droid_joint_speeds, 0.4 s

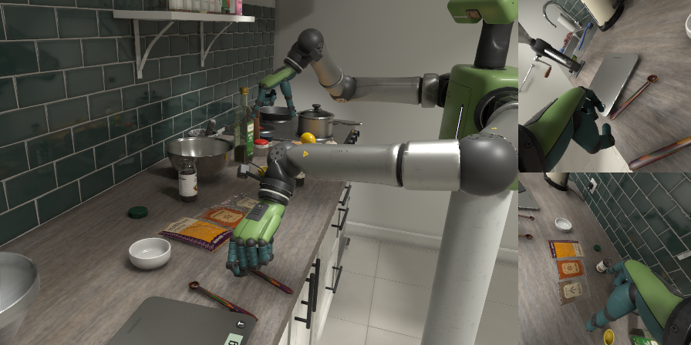R joints 85 18 -59 90 57 -93 42, 599 0 274, 0 0 -100, 94 35 0, 72, tips 15 -12 123, 16 105 124, 6 44 74, -10 40 67, -22 39 60. L joints 89 62 -98 88 52 -85 84, 579 492 74, -14 10 -99, -57 -82 0, 14, tips 17 -26 106, 17 -67 108, 6 -44 74, -10 -40 66, -21 -39 60. Camera 493 1142 515, 11 -93 -34, -99 -13 2

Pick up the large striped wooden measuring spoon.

[0.00, 0.00, 0.00, 0.00, 0.00, 0.00, 0.00, 0.25, 0.000, 0.000, 0.000, 0.000, 0.000, 0.000, 0.000, 0.000, 0.000, 0.000, 0.000, 0.000, 0.000, 0.000, 0.000, -0.05, -0.04, 0.00, 0.06, -0.03, -0.04, 0.11, 0.85, 0.000, 0.000, 0.000, 0.000, 0.000, 0.000, 0.000, 0.000, 0.000, 0.000, 0.000, 0.000, 0.000, 0.000, 0.000]
